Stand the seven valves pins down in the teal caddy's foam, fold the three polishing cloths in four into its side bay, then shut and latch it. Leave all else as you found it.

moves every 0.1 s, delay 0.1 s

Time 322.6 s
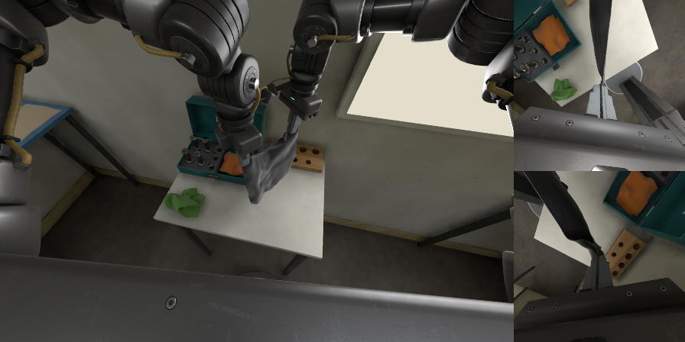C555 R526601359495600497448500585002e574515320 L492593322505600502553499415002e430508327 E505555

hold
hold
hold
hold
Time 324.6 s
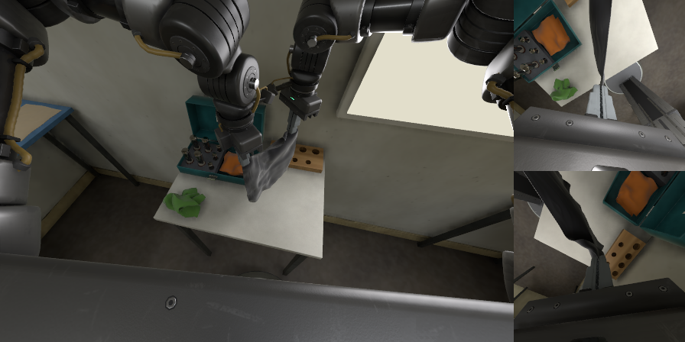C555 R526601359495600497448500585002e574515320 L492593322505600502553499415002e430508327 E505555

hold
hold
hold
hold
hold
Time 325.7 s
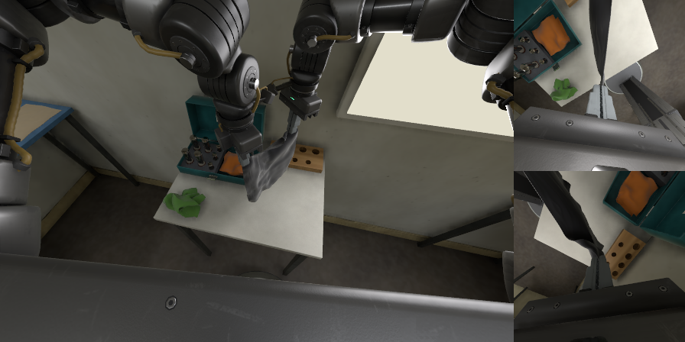C555 R526601359495600497448500585002e574516320 L492594322504600502552499415002e430508327 E505555

R498508510501501501500 L495508510501501500500e499496498
R497509512 L495509511e498501500
R498510512 L495509512e497506502
R497510512 L495510512500501501500
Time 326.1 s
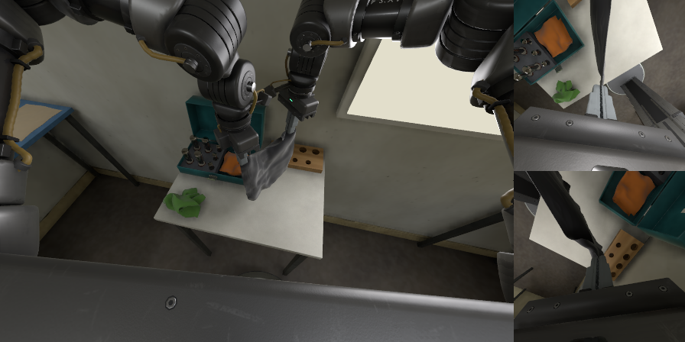C555 R525604362494600498448499586002e572518321 L490597326504600503552500415002e429507326 E505555

R497510513501501500500 L494511513
R497511512 L495512512501501501500
R498512511501501501500 L495512511
R498511510501501501500 L496511509
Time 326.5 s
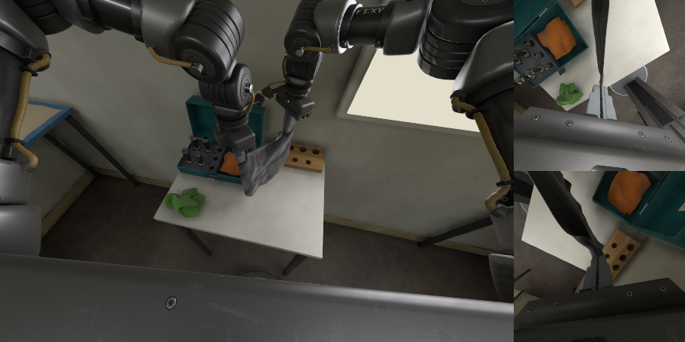C555 R524608367494600499449498586002e568522323 L488601331503600503551501414002e428510328 E505555

R499510509 L497511507501501501500
R498511506501501501500 L498511505
R499511504 L498511504501501501500
R500511501501501501500 L499511502502501501500
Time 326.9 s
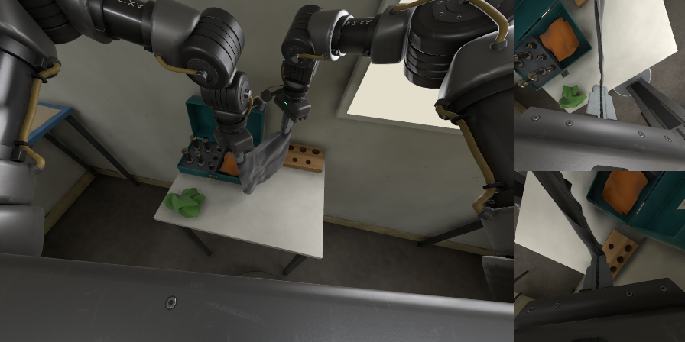C555 R523613371493600500450497586002e566526324 L487606334502600504550502414002e428514329 E505555

R500511500502501501500 L500511500
R500511499502500502500 L501511499502500501500
R501510499502500502500 L502511498502500502500
R502511498502500502500 L502511498502500502500
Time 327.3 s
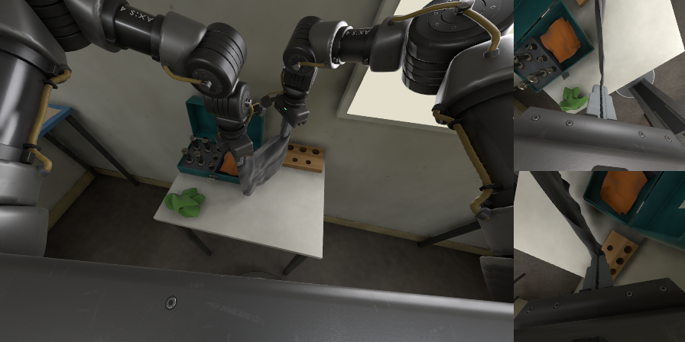C555 R523617371492600502451494587002e568529325 L486610335501600506550504413002e430516331 E505555

R502511498502500502500 L502511498502500502500
R502510497502500502500 L502510497502500502500
R503509497502500502500 L503509497502500502500
R504509496502500502500 L504508496502500502500
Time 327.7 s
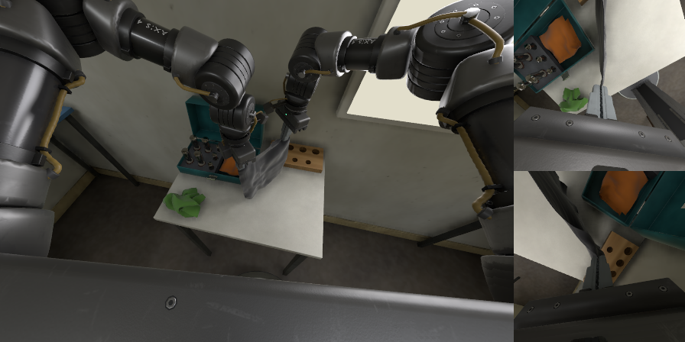C555 R524621371489599504451491586002e572532325 L487615334498600508550508414002e434519332 E505555

R505508495502500502500 L505508495502500502500
R506507493502500502500 L506508493502500502500
R508507492502500502500 L507507492502500502500
R510506491502500502500 L509506490502501502500e520500499
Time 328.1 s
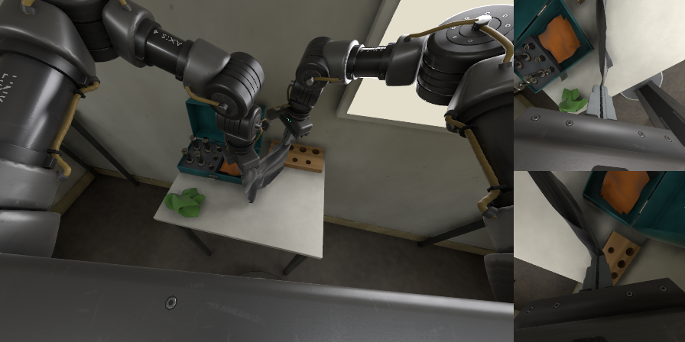C555 R526625369486599507451487586002e578534325 L489618332496599511550512414002e439521332 E505555

R511506489502500502500 L511506489502500502500e522500498
R511506488 L512506488e521501498
R511507488501500502500 L512506488501500501500
R511507489 L511507488501501501500
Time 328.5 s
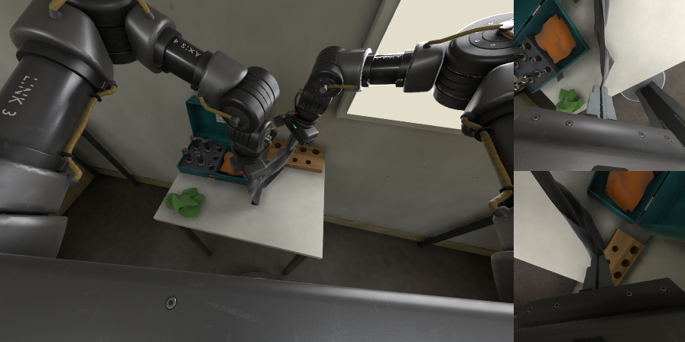C555 R530627365484598509451484586002e586535324 L493620328493599513549515414002e447521332 E505555

R511508488 L511508489
R511509488 L511509489
R512510489 L511510489
R511511489 L511511488
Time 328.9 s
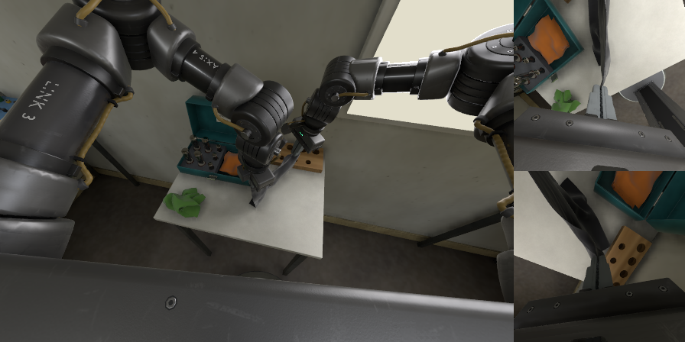C555 R534630360483598510451483586002e593537322 L497623324492599514549516414002e454523331 E505555

R512511488e513503496 L511511488
R511512488 L512512488
R512513488 L512513487
R511514488 L511513488
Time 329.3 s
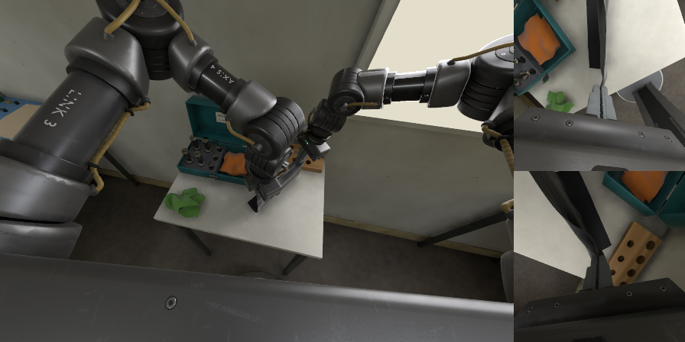C555 R539635356483598510451483586002e598539321 L502628319492599514549516414002e461528331 E505555

R511514488 L511513488
R511514488 L511514489
R511514489 L511514489
R511514489 L511515489
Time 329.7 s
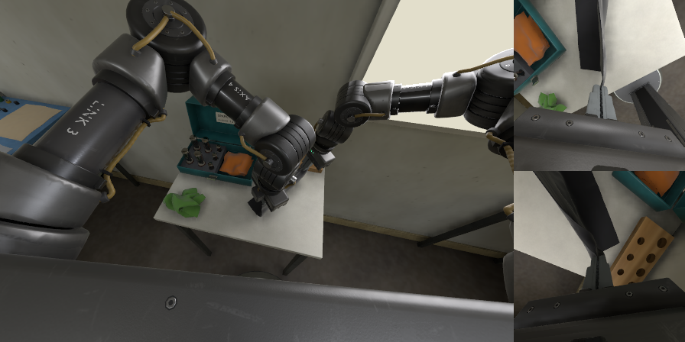C555 R543640351483598510451483586002e602542319 L506633315492599514549516414002e467532330 E505555

R511514489 L511515489
R511516488499501499500 L511516488499500499500
R512518488 L511517488499500498500
R511518488498500498500 L511517488498500498500
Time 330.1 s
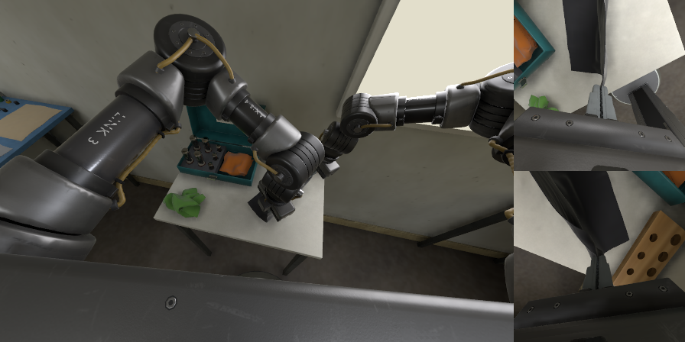C555 R547646347483598509451484586002e607546318 L511639310493599514549515414002e473538329 E505555

R511517488498500498500 L511517489498500498500
R510516489498500498500 L510516489498500498500
R510514491498500498500e500505501 L509515490499500498500
R508512492 L507512492499500498500
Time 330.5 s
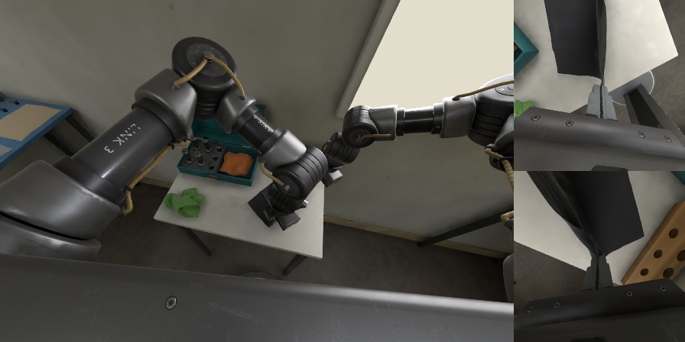C555 R552653342486599507451487586002e609551317 L515646306495599511549512414002e477545328 E505555

R506509494499500498500 L506509494499500499500
L503505496
R500502499
hold
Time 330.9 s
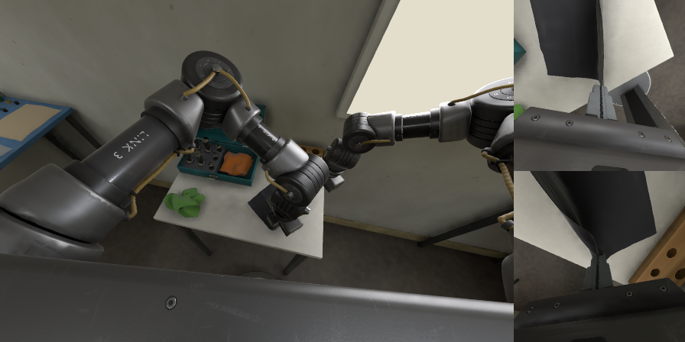C555 R554657340488599505451490586002e609552317 L518650303497599510550510414002e479549327 E505555

hold
hold
R499500502499501499500 L498500504499501499500
R498500504498501498500 L495501508498501498500
R497500507497501497500 L492502512496502497500
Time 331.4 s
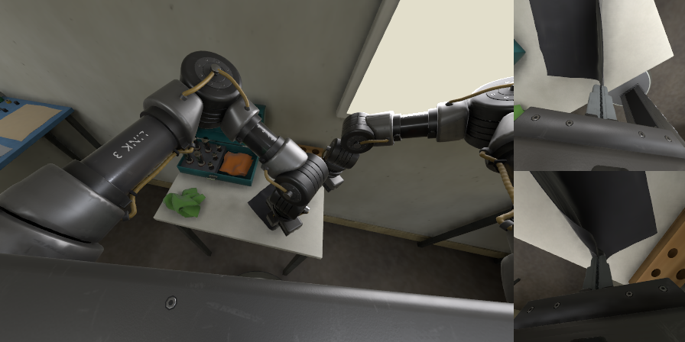C555 R554657341489599504451491587002e608552317 L517650304498600509549509413002e478549328 E505555

R496500509496501497500 L491502514496502496500
R496500509496502496500 L490501516496502495500
R496500509496502496500 L490501516496502496500
R496501509496502496500 L490502515496502496500
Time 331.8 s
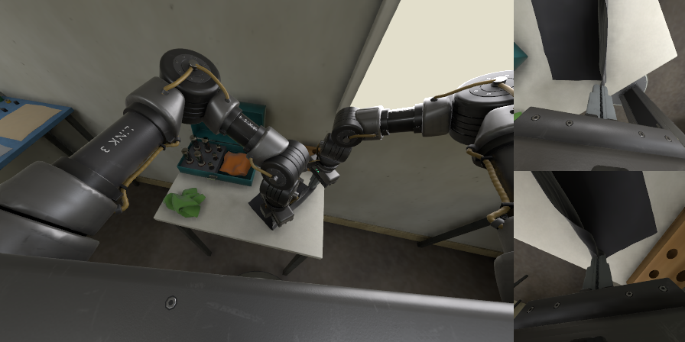C555 R553657343493600499452497588002e602552320 L514651310503600504547502412002e468550331 E505555

R495501509496502496500 L491503514496501496500
R495502508496501496500 L490504514496501497500
R494502509497501497500 L489505514496500497500
R493504509497500497500 L489507513497500497500
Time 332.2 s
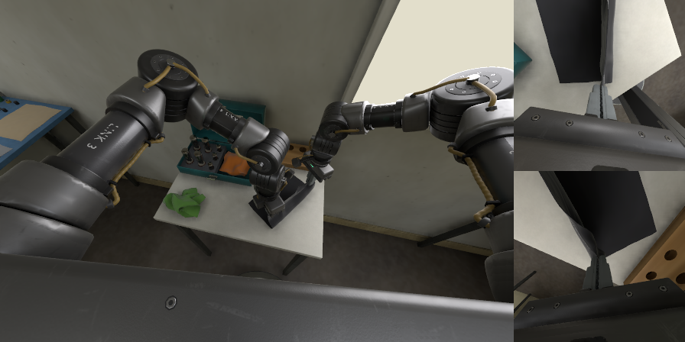C555 R551658347498600494454505589002e594552323 L510652315508600498546495411002e457551335 E505555

R492505509497500497500 L489508512497500497500
R492506509497500497500 L489510512497500497500
R491507509497500497500 L489511512497500497500
R491508508498500498500 L489512512497500498500
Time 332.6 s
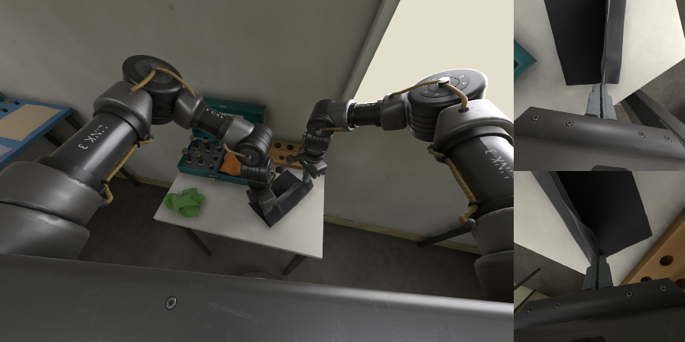C555 R548660351502599490455510589002e586554325 L506656320512599494546489412002e448554336 E505555

R492508508498500498500 L490511511498500498500
R493509508 L491512510
R493510508500500500500 L491514510501500500500
R493511508502500501500 L491515510
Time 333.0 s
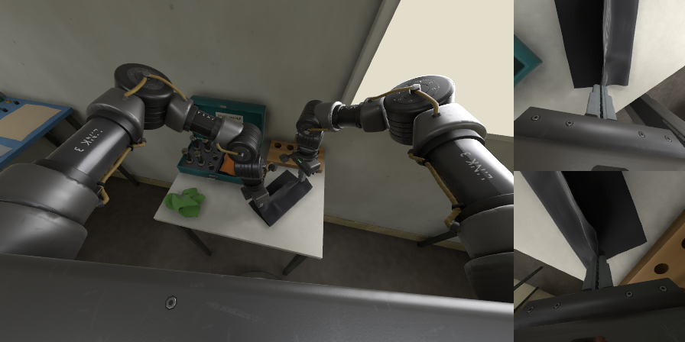C555 R545663354504599487455513588002e577558326 L502660324514599492546486412002e441558337 E505555

R494511508 L491516510501500501500
R494511507502500501500 L492515509501500501500
R494511506501500502500 L493514507502501502500
R495510505503500502500 L495512506502500503500
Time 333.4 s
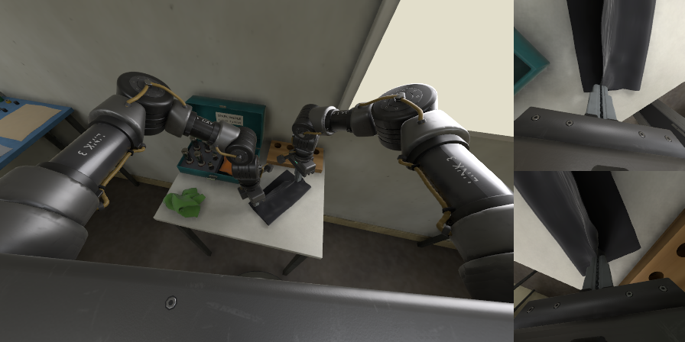C555 R542668357503599490454510588002e573562326 L498666328512599493546488412002e439562336 E505555

R496509504504500502500 L497510505503500504500
R497508504505501502500 L497509504503500505500
R497507504505501502500 L497508503504501505500
R497506503505500502500 L497507503504500505500
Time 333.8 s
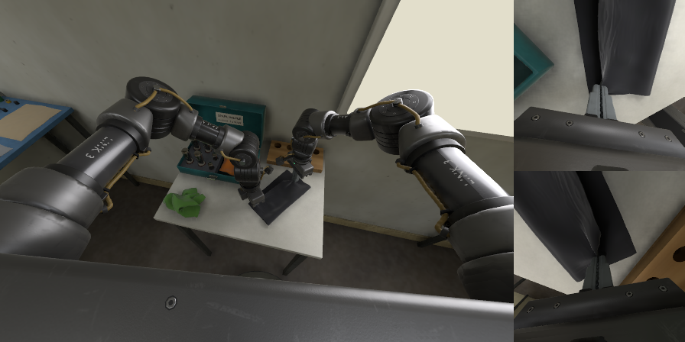C555 R541671359500600495455505589002e574564326 L497671330507600497546494411002e442564336 E505555

R497505503504500502500 L498505503503500504500
Le510498499
hold
L499501500500500501500
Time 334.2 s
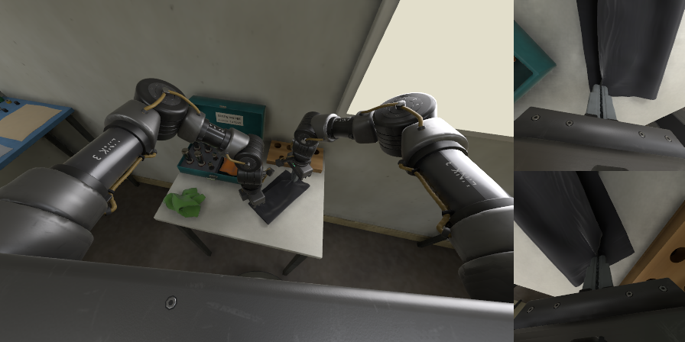C555 R540673360498600499455500589002e576566326 L496672331502600500546499411002e446565336 E505555

hold
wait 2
R499499500
R499497501
R499495501
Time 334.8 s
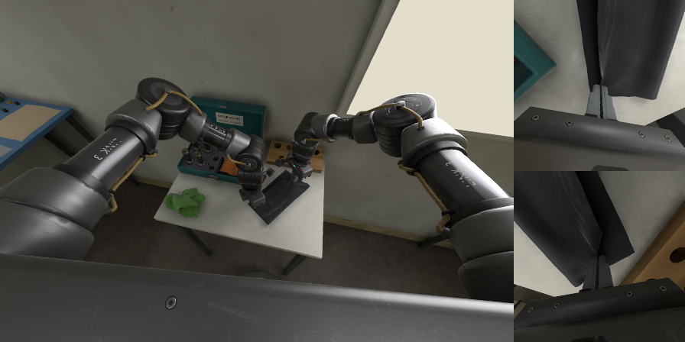C555 R540673360498600499455500589002e576566325 L496672331502600500546500411002e447565336 E505555

R498495502
R497497503
R497500504
R497502504
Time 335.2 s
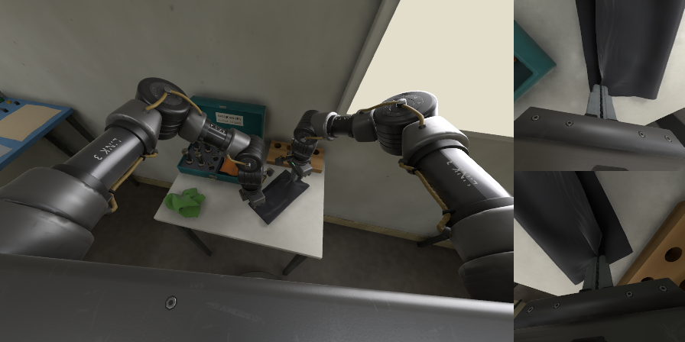C555 R539671361498600499455500589002e575565326 L496672331502600500546500411002e447564335 E505555

R497503503
R498504502
R499504501
R500503501501500500500
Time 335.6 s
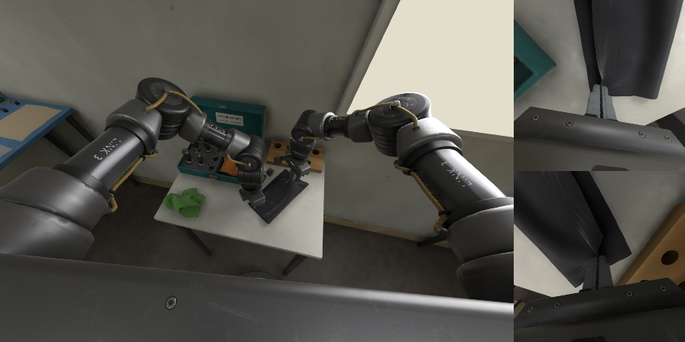C555 R538672362498600499455500589002e573566325 L496672331502600500546499411002e447564335 E505555

R500502500501500500510 L499501501500500500510
R499502501500500500506 L499502501500500500505
R499502502500500500504 L499502501500500500508
R498502503 L499501501
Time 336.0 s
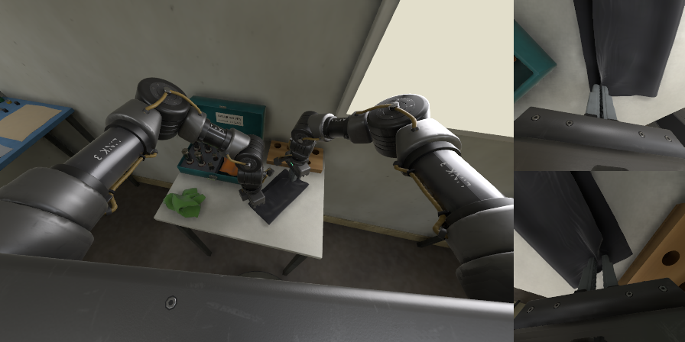C555 R538673362498600500454499589012e573567326 L496673331502600500546500411009e447565336 E505555

R498502503500500500511 L498500502500500500510
R498502503
R499502503500500500506 L499500502
R499502503
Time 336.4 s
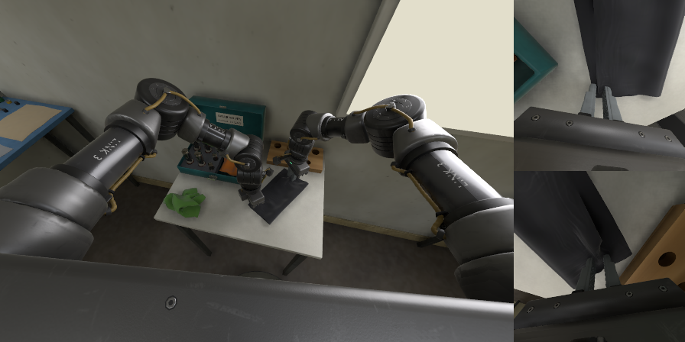C555 R537673363498600500455499589017e571567326 L495673332502600500546500411013e447565336 E505555

R499502503500500500506
R499502503
R499502503
hold
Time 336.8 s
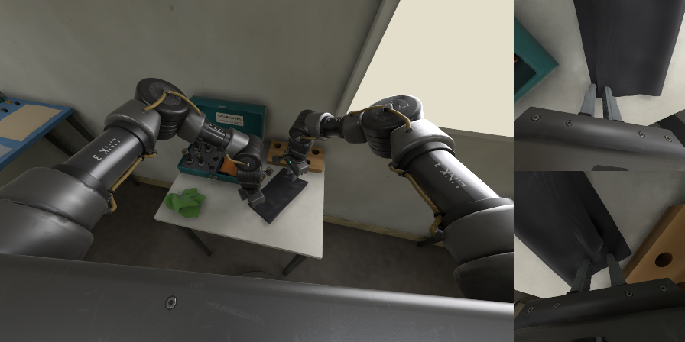C555 R537673364498600500455499589028e570567326 L495673332502600500546500411013e447565336 E505555

R499501501
R500499500 L499498501
R500497500 L499496501
R500493500 L498492502
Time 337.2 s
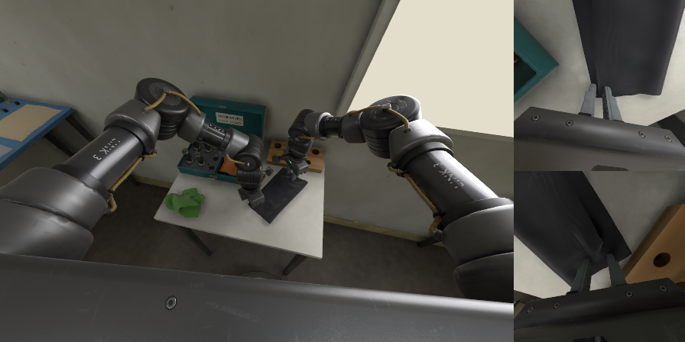C555 R537673365498600500455499589029e570567326 L495673332502600500546500411013e447565336 E505555

R499490500 L497490502500500500503
R500488500 L497489503
R500489499 L497491503500501500503
R501491499499501500500 L499492504
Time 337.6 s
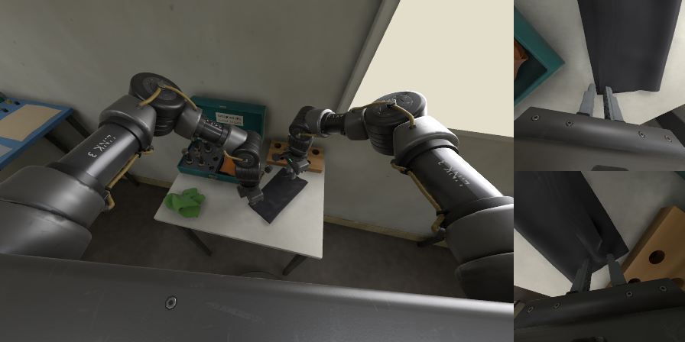C555 R536670364498600500455499589029e571565326 L494669333502600500546500411016e445562336 E505555

R501493497499502500503 L501493504500502500503
R502494494500504500500 L502494505500504500500
R502493490500506501504 L503494506500507499503
R503493487500509501500e517494499 L503494506500509499500
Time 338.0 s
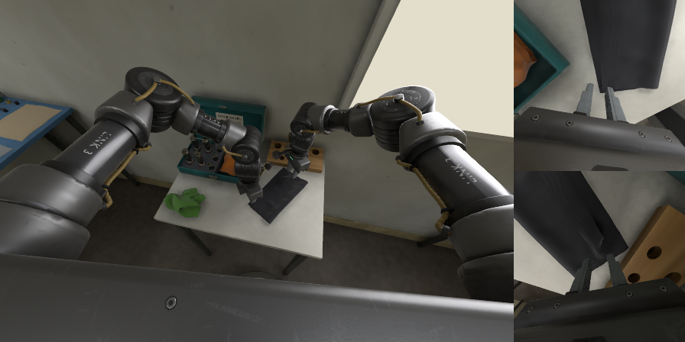C555 R537666363498600499457500590032e573562326 L494666334502600500544500410022e445559336 E505555

R504494485499510502500e518493499 L504494507500510498503
R503494484499512502500 L504495508500512498500
R503495483499513502500 L504495509501513498503
R503495482500514502503 L504496508501514498500
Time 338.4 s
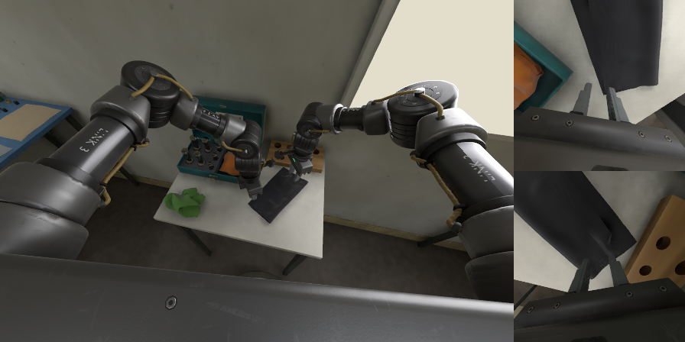C555 R538663358496600499469499595033e580559325 L496664337504600500531499405028e444557337 E505555

R503496482500514502504 L505496508501514498503e503491500
R503496482499514502500 L505496509500514499500
R501498482499514502500 L506496509500514498504
R500499484499514502500 L505498507500514498500
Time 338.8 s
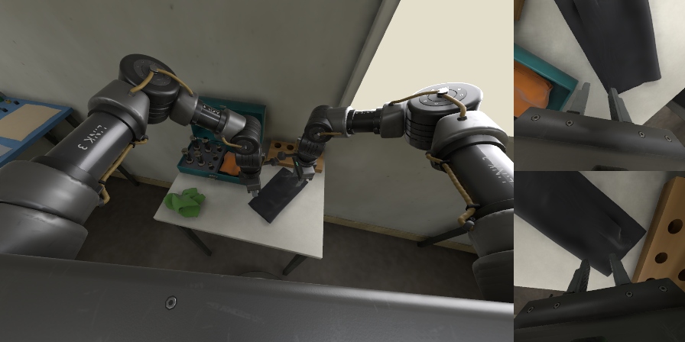C555 R539662351493600500488499599037e588560324 L497662341506600500512499401034e445554337 E505555

R498499486499514501500 L504499507501513498500
R498499488500513501500 L505500507501513499500
R497500488500513500500 L506500507500514499500
R496501488500514500500 L508501506499515499500
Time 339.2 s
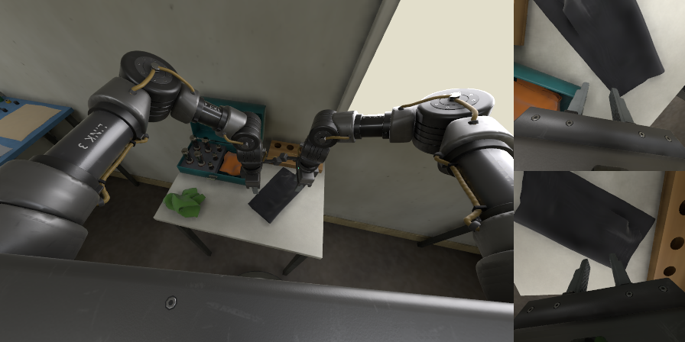C555 R539661345491600501507499600037e593561322 L499662344508600499494500400038e446553336 E505555

R496502489500516500500 L508501506499515499500
R495503489500517500500 L509503507500516499500e507508499
R494503489500517500500 L510503507500517499500
R493503489500517500500 L511503505500517499500
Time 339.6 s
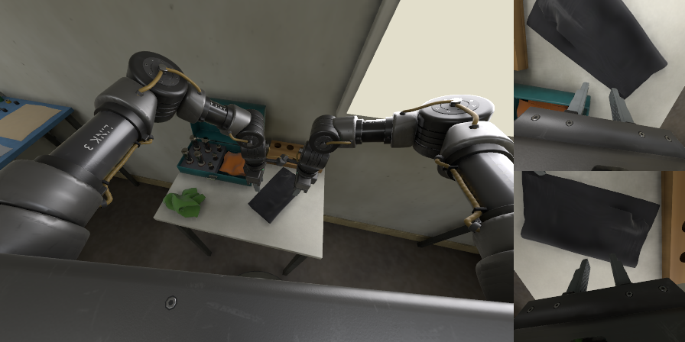C555 R537662341492600503528499596037e594564322 L502662346509600496473499404038e450553336 E505555

R493503489500517500500e497504500 L511503505499517499500
R493503490500516500500 L511503505499517499500e512507497
R493504490500516500500 L511504505500517499500e511510497
R494504491499515500500 L510504505500515498500e508512498
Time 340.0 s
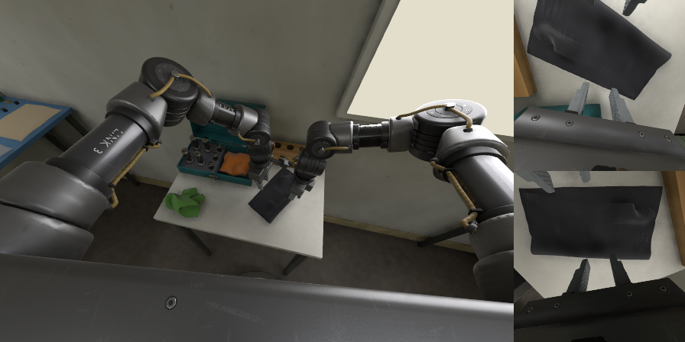C555 R535663337493600505549499587037e593566322 L507663349509599493451498413038e455556335 E505555

R494503492500514500500 L510503505500514499500e509509496
R495503492500513500500 L509503504500513499500e511508497
R495503493500512500500 L508502503500511499500
R496502494500510500500 L506502502500509499500
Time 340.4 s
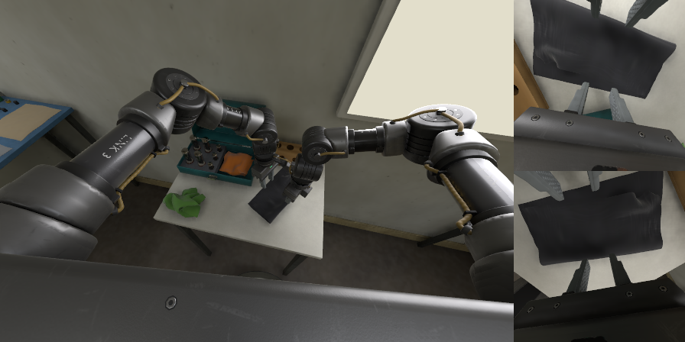C555 R533665333494600506565499576037e591569321 L511665350509599491435499424038e459559334 E505555

R497501496500507500500 L504502502500507500500
R498501497500504500500 L502501502500505500500
R499500499
hold
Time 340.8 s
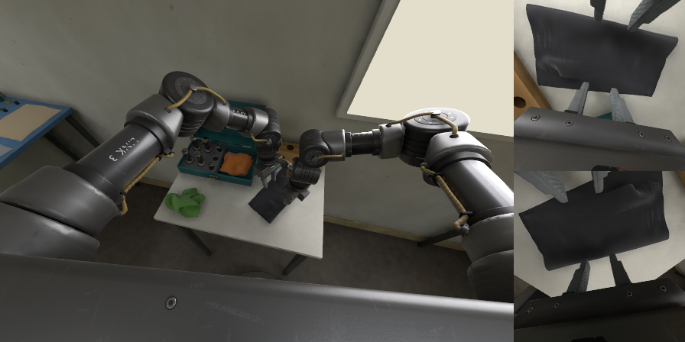C555 R531665332494600507573499569037e590571322 L513666351509599490427499431038e462560333 E505555

hold
R500500500
R500501501500499500500 L501501499500499500500
R500504504500497500500 L501504499499497500500
R500507506499496500500 L502507498499495499500
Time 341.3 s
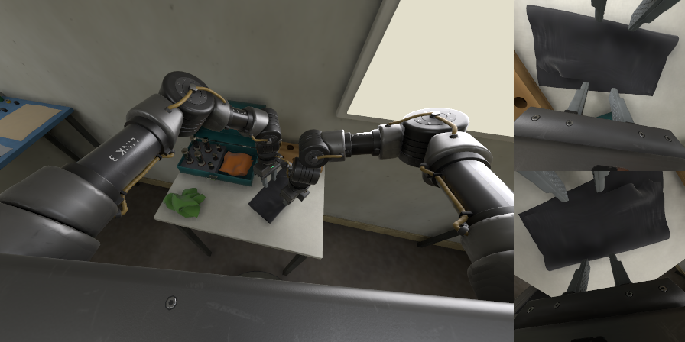C555 R531665332494600507573499569037e590571322 L513666351509599490427500431038e462560333 E505555

R499509508499495499500 L502509498499494499500
R499509507499495499500 L502509498500495499500
R498509506500496499500 L502509498500496499500
R500508503500497500500 L501508499
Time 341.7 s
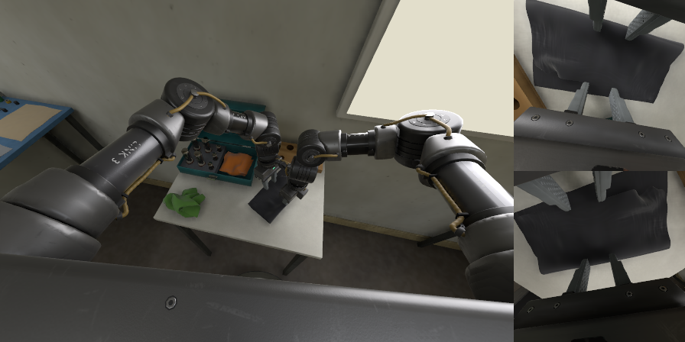C555 R531669334495600505568500573037e588572322 L513669351511599489432499427038e461563333 E505555

R500507501 L501507500500499500500
R501506500 L500506500
R500506500 L500506499
R500505500 L500505500
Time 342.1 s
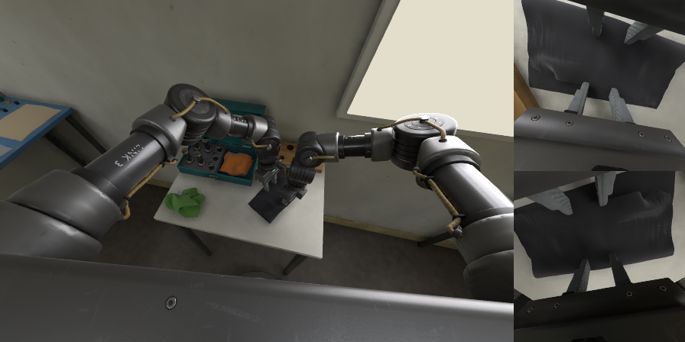C555 R531672335495600505566500575037e587574321 L514672351511599490434500425038e462566332 E505555

R499503500 L500504500
R500502500 L500503500500500500497
hold
R500502501
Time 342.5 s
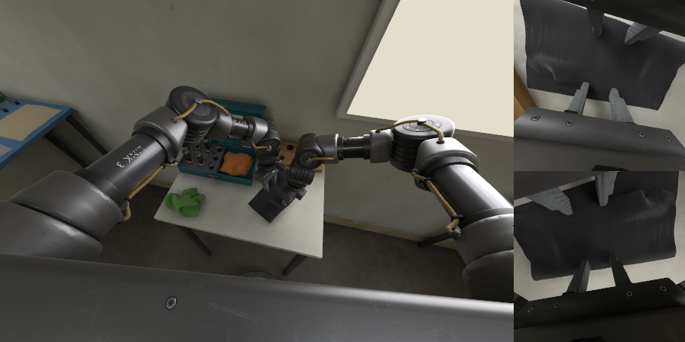C555 R531673336495600505566500575037e587575322 L514673351511599490434500425038e462567332 E505555

R500502501500500500495 L500503500499500500495
hold
hold
hold
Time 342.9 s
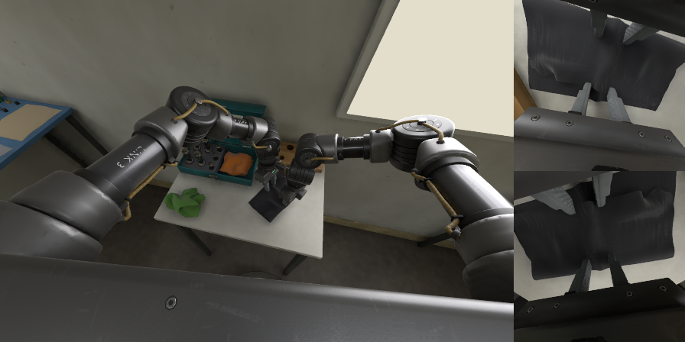C555 R531673336495600505566500575032e587575322 L514673351511599490434500425031e462567332 E505555

R500502500500500500495 L499503500500500500496
hold
hold
hold
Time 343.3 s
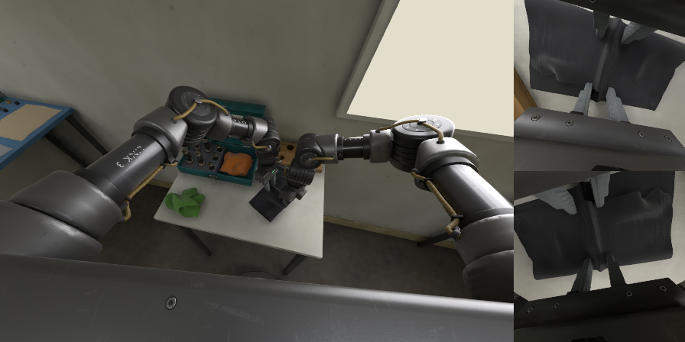C555 R531673336495600505566500575027e587575322 L514673351511599490434500425028e462567332 E505555

R500502501500500500496 L499503500499500500495
hold
hold
hold
R500502500500500500495 L500503500500500501495
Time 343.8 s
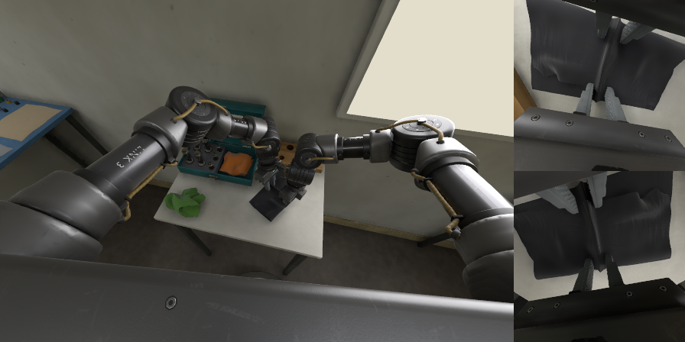C555 R531673336495600505566500575023e587575322 L514673351512599489434500425023e462567332 E505555

hold
hold
hold
R501502501500501500495 L499503500500500500495
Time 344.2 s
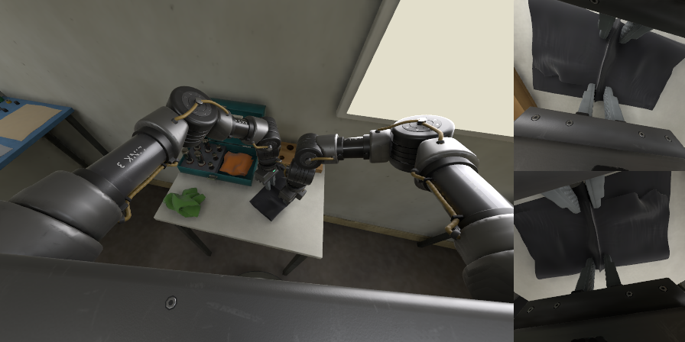C555 R531673336495600505566499575018e587575322 L514673351511599490434499425018e463567332 E505555

hold
hold
hold
R500502500500500500496 L499503500499500500496
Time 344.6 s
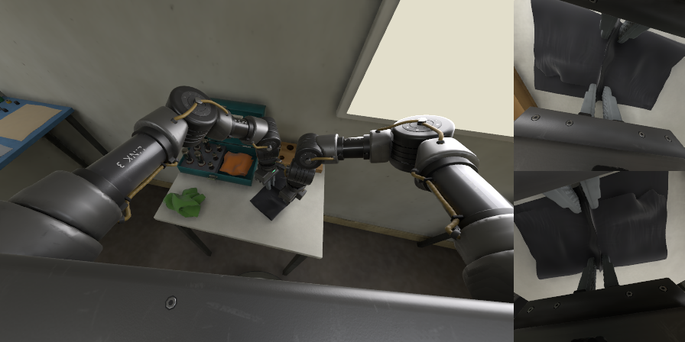C555 R531673336495600505566499575013e587575322 L514673351511599490434500425013e462567332 E505555

hold
L500503500
hold
R501502500499500500497 L500503500500500500497
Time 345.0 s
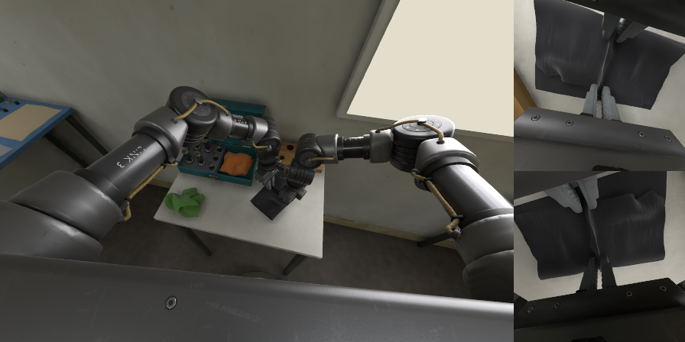C555 R531673336495600506566499575009e587575322 L514672351511599489434499425010e462567332 E505555

hold
R501502501500500500503 L500504500
hold
R500502500500500500495
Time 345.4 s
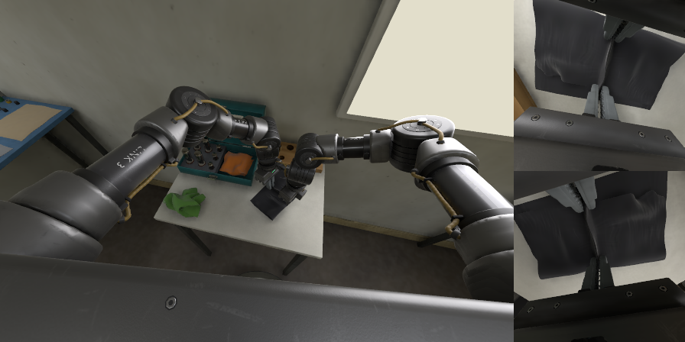C555 R531673336495600505566500575004e587575322 L514672351511599489434499425006e463567332 E505555

hold
hold
hold
hold
